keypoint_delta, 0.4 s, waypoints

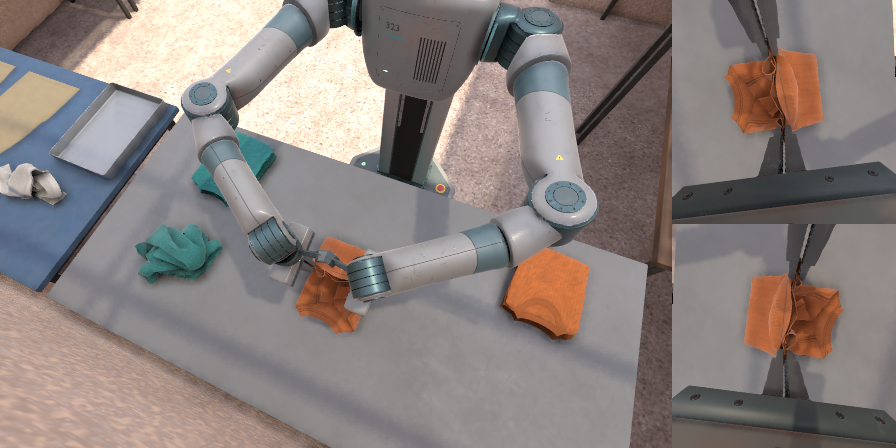R -118 854 263, 14 98 11, -38 16 -91, 4. L 17 854 206, -2 98 18, 40 -15 90, 5. Base. Camera 979, -5 91 40, 100 6 0

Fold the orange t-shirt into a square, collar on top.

R483535469503497509500500501 L489535467504497509500500501 B500500500
